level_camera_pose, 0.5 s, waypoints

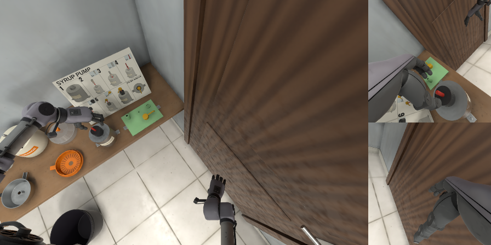R 164 1016 -4, 10 99 -3, 34 0 94, 96, tips 15 -12 123, 26 105 124, 5 106 125, -16 106 122, -40 102 103. L -441 745 276, -1 100 0, -92 -1 -38, 62, tips 15 -8 125, 24 -85 126, 5 -86 125, -11 -40 63, -27 -39 56. Base. Camera 1705, 0 93 36, 100 0 0
R541754249510599497534500594096t500500500i500500500m500500500r500500500l500500500 L390686319499600500408499462062t500500500i500500500m500500500r500500500l500500500 B500500500

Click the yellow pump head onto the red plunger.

L410691331500600500436500423061t500499500i500501500m500501500r500500503l500501504
